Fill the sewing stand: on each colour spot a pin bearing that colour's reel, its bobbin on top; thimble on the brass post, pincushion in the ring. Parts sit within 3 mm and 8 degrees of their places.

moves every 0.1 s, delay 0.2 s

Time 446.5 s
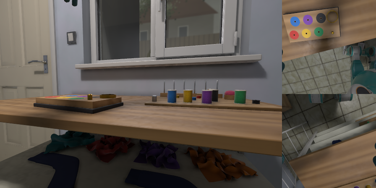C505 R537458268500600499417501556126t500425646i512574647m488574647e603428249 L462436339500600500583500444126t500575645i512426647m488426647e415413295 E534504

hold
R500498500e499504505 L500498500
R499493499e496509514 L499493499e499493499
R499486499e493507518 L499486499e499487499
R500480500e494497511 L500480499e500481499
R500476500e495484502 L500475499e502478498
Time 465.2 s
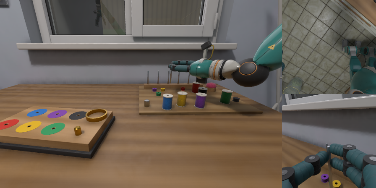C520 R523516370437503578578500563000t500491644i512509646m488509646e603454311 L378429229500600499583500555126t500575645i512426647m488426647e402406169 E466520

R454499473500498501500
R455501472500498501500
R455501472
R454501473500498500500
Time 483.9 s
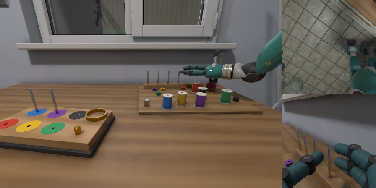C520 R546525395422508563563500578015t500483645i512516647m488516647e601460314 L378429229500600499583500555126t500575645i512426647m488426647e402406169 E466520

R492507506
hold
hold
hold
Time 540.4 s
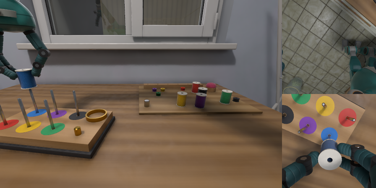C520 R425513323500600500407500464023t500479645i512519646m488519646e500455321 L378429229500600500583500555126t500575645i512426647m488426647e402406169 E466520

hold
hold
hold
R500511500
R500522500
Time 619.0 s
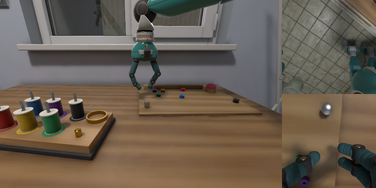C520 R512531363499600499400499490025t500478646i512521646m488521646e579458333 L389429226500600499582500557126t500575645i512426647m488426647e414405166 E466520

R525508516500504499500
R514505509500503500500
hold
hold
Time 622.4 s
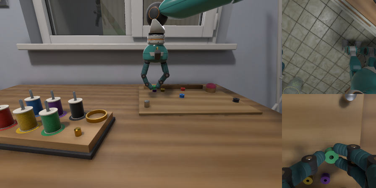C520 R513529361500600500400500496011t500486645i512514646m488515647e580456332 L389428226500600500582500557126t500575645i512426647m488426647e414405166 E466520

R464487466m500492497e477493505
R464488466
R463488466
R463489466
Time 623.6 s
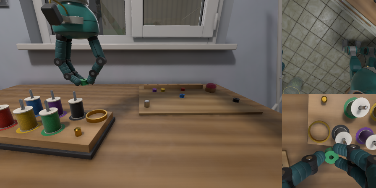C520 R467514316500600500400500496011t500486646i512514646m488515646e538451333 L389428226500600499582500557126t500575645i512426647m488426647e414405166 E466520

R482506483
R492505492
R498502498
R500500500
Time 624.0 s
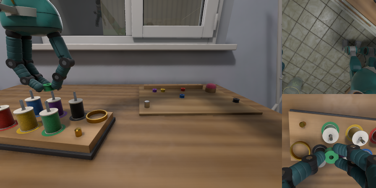C520 R457515307500600500400500496011t500486646i512514646m488515646e528452330 L389429226500600499582500557126t500575645i512426647m488426647e415405166 E466520

hold
R500501499
R502505495
R504509491
R503510492
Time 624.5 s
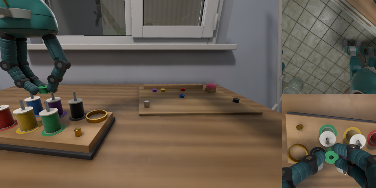C520 R457515306500600500400500496011t500486646i512514646m488515646e528453331 L389429226500600499582500557126t500575645i512426647m488426647e414405166 E466520

R501509496
hold
R500502501
hold
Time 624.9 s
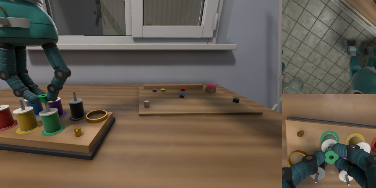C520 R458519303500600500400500496011t500486646i512514646m488515646e528455331 L389429226500600499582500557126t500575645i512426647m488426647e414405166 E466520

hold
R501505500501500500500
R501510499
R501511499
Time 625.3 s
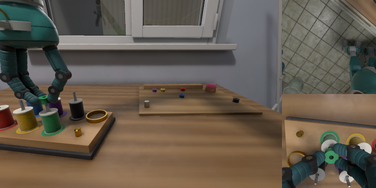C520 R458520304500600500400500496011t500486646i512514646m488515646e528455331 L389429226500600499582500557126t500575645i512426647m488426647e414405166 E466520

R500509500t500507497i500495498m500494498
R500506500t500502499i500498499m500498499
R500503500t500499500i500501500m500501500
Rt500498500i500502500m500502500
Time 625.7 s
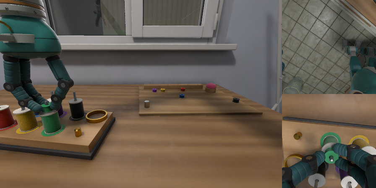C520 R458524304500600501400500496012t500486646i512514646m488515646e528457331 L389429226500600499582500557126t500575645i512426647m488426647e414405166 E466520

Rt500497500i500503500m500503500
Rt500496500i500504500m500504500
Rt500494500i500505500m500505500
Rt500496500m500502500
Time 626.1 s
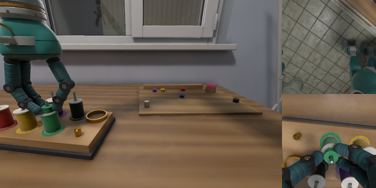C520 R458524304500600501400500496018t500483646i512517646m488519646e528457331 L389429226500600499582500557126t500575645i512426647m488426647e414405166 E466520

R500497500
R501484501
R504469505e507480500
R511462515
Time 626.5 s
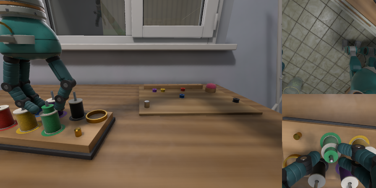C520 R459522304500600500400500496025t500479646i512520646m488521646e529456331 L389429226500600499582500557126t500575645i512426647m488426647e414405166 E466520

R518463524500499500500
R523475530500496500500
R526489534500491499500
R529502538500487499500
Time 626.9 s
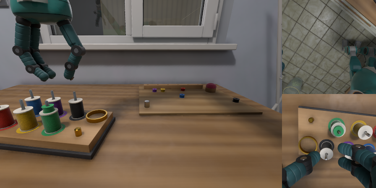C520 R465507313499600501400499494025t500479646i512521646m488521646e538448333 L389428226500600500582500557126t500575645i512426647m488426647e414405166 E466520

R531509541500486499500
R532514541501487499500e533505503
R532516541501488499500e532504501
R531518540500489499500
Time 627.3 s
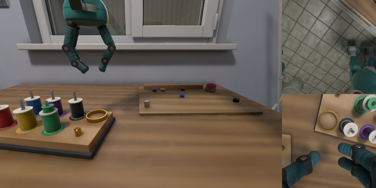C520 R478510330500600500403500474025t500479646i512521646m488521646e553450335 L389428226500600500582500557126t500575645i512426647m488426647e414405166 E466520

R531518540500490500500
R532519541500490500500
R532518541500490500500
R531518540500490499500
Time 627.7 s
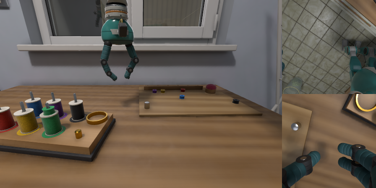C520 R492519348500600500409500459025t500479646i512521646m488521646e566455335 L389430226500600499582500557126t500575645i512426647m488426647e414406166 E466520

R531518540501490499500
R532518541501490499500e513504498
R532518540500490500500
R531517540500489500500
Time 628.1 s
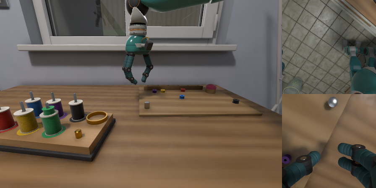C520 R505527366500600500416500446025t500479646i512521646m488521646e572459334 L389430226500600500582500557126t500575645i512426647m488426647e414406166 E466520

R529515538500490500500
R524514530500492499500
R517511522501494499500
R509506512
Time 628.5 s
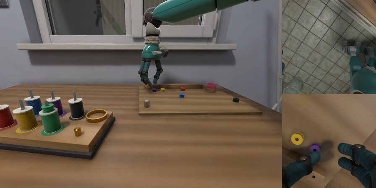C520 R509533382500600499423500436025t500479646i512521646m488521646e564463333 L378429229500600500583500555126t500575645i512426647m488426647e402406168 E466520

hold
hold
R500499500500500500500
hold
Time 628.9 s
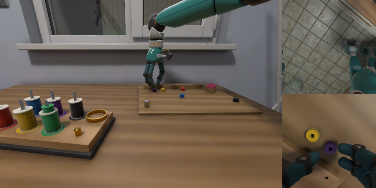C520 R511535385500600500425500434025t500479646i512521646m488521646e564464334 L378429229500600499583500555126t500575645i512426647m488426647e402406168 E466520

hold
R499508500
R499515500
R500517499
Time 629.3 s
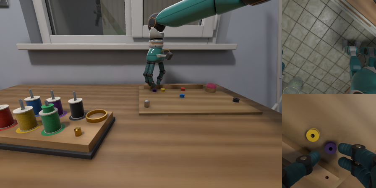C520 R511536385500600500425500434025t500479646i512521646m488521646e564464334 L378429229500600499583500555126t500575645i512426647m488426647e402406168 E466520

R500515499
R500509500
hold
hold
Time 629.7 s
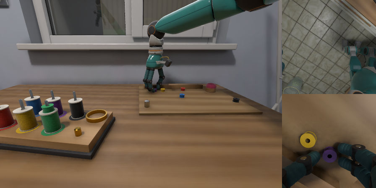C520 R511542385500600500425500434025t500479646i512521646m488521646e563467334 L378429229500600499583500555126t500575645i512426647m488426647e402406168 E466520

hold
Rt500506500i500496501m500496501
hold
Rt500506500i500495500m500495500
Rt500506500i500494500m500494500
Rt500506500i500494500m500494500
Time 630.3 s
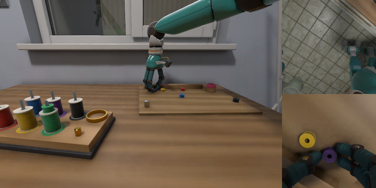C520 R519540385500600500426500433018t500484646i512518647m488519647e572466335 L389428226500600500582500557126t500575645i512426647m488426647e414405166 E466520

Rt500501500i500499500m500497500
Rt500504497i500496498m500497498
Rt500508496i500494497m500494497
Rt500511495i500492497m500492497
hold
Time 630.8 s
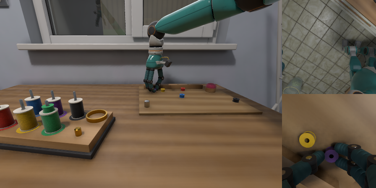C520 R519540385500600500426500433013t500486646i512516647m488516647e572466335 L389428226500600499582500557126t500575645i512426647m488426647e414405167 E466520

hold
hold
R500488500
R497475498e502486499
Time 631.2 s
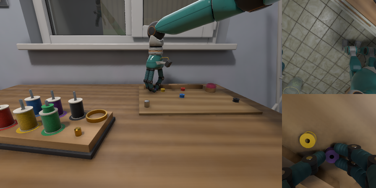C520 R519541385500600500426500433011t500487645i512515646m488515646e572466335 L389428226500600499582500557126t500575645i512426647m488426647e414405166 E466520

R486469489e500482499
R474472477
R465476471500503500500
R461482468500506500500
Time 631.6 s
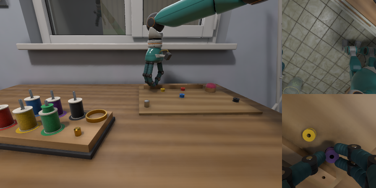C520 R507532382500600500425500434011t500487645i512515647m488515647e563461333 L378429229500600499583500555126t500575645i512426647m488426647e402406168 E466520

R460486467500508501500
R460488466500508501500e481492502
R459488465499507500500
R459489465499506500500
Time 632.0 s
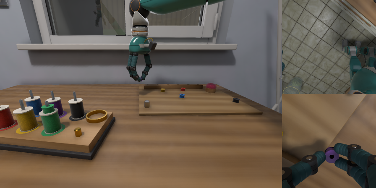C520 R499523367500600501420500440011t500487645i512515647m488515647e565457335 L389429226500600499582500557126t500575645i512426647m488426647e414405166 E466520

R459491465500506501500
R459491466500506501500
R459490465499506500500e466494498
R459490465499506500500
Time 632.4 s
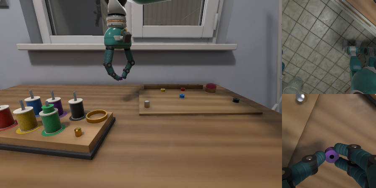C520 R481519352500600501415500448011t500487645i512515647m488515647e553456336 L389429226500600499582500557126t500575645i512426647m488426647e414405166 E466520

R459491465500507501500
R459492465500508501500
R460494466500507500500
R461497467500505500500e461497488
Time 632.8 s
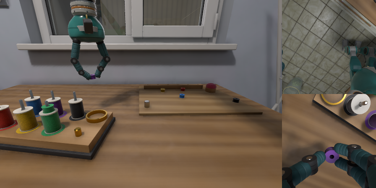C520 R464515336500600500410500457011t500487645i512515647m488515647e537455333 L389429226500600499582500557126t500575645i512426647m488426647e414405166 E466520

R469503474
R479506482
R490505491
hold
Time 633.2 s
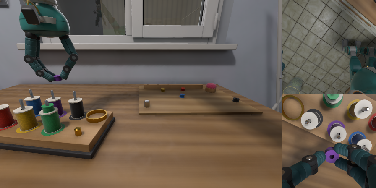C520 R440515325501600500407501464011t500487645i512515647m488515647e514455329 L378429229500600499583500555126t500575645i512426647m488426647e402406168 E466520

hold
hold
R504505497
R508509494
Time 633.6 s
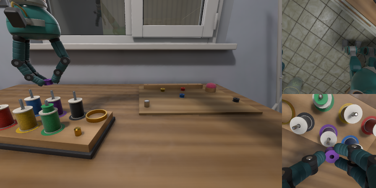C520 R439516323500600500407500464011t500487645i512515647m488515647e513456328 L378429229500600499583500555126t500575645i512426647m488426647e402406168 E466520

R506510495
R502508498
hold
R500501500
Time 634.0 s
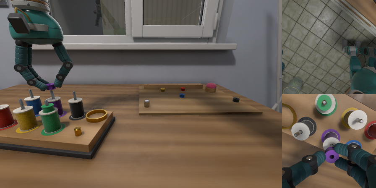C520 R441519321500600500407500464011t500487645i512515647m488515647e515458329 L378429229500600499583500555126t500575645i512426647m488426647e402406168 E466520

hold
hold
R500505500500500501500
R500511500
R500512500
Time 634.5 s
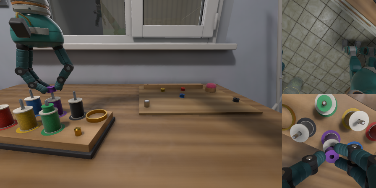C520 R441520321500600500407500464011t500487645i512515647m488515647e516458330 L378429229500600499583500555126t500575645i512426647m488426647e402406168 E466520

R500509500t500506498i500494498m500494498
R500505500t500502499i500498499m500498499
R500503500t500499500i500501500m500501500
R500501500t500498500i500502500m500502500
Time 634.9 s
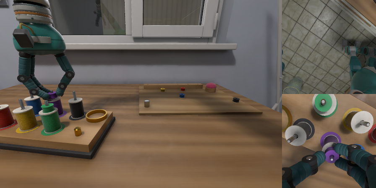C520 R441525321499600500407500464012t500487645i512515647m488515647e516460330 L378429229500600499583500555126t500575645i512426647m488426647e402406168 E466520

Rt500497500i500503500m500503500
Rt500496500i500505500m500505500
Rt500495500i500505500m500505500
Rt500496500i500504500m500502500
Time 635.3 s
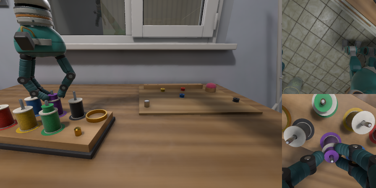C520 R441525321499600500407500464017t500484645i512518647m488518647e516461330 L378429229500600499583500555126t500575645i512426647m488426647e402406168 E466520

hold
R501493501i500499500
R502479502t500499500e504487500
R508468507e511481502
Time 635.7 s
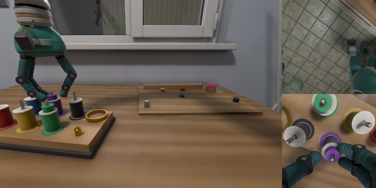C520 R441525321499600500407500464025t500479646i512522647m488521647e516460330 L378429229500600499583500555126t500575645i512426647m488426647e402406168 E466520

R519467515e521481505
R530477524
R536491529500502500500
R540506531
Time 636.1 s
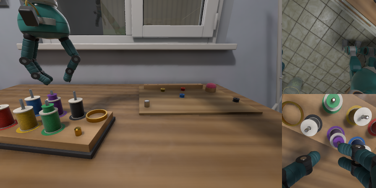C520 R447512326499600500407499464025t500478646i512520646m488521647e524453332 L378429229500600500583500555126t500575645i512426647m488426647e402406168 E466520

R540512532500502499500
R539514532e537502504
R539514532
R540514531500501500500
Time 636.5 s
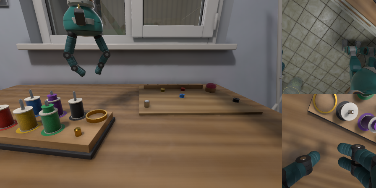C520 R472514339499600500406499465025t500478646i512520646m488521647e550453335 L389428226500600499582500557126t500575645i512426647m488426647e414405166 E466520

R540515531500502499500
R539514531
R540514532500501500500
R540514532500501500500e527502496
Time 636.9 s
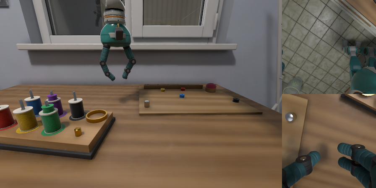C520 R489520353500600500406500466025t500478646i512520646m488521647e564456335 L389428226500600500582500557126t500575645i512426647m488426647e414405166 E466520

R540514532e522501496
R539514531500501499500
R539514531500502499500
R539514531
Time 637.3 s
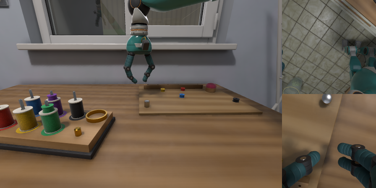C520 R498527367499600500405499469025t500478646i512520646m488521647e565458333 L378429229500600500583500555126t500575645i512426647m488426647e402406168 E466520

R538513530501501500500
R534512526501501500500
R527510521
R517506514
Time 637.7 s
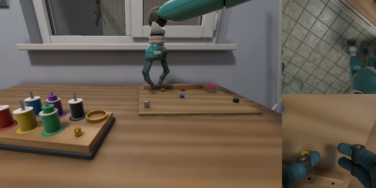C520 R523532380500600500405500470025t500478646i512520646m488521647e580461333 L389429226500600499582500557126t500575645i512426647m488426647e414405166 E466520

R507502506
R502500501
R500500500500501500500
hold
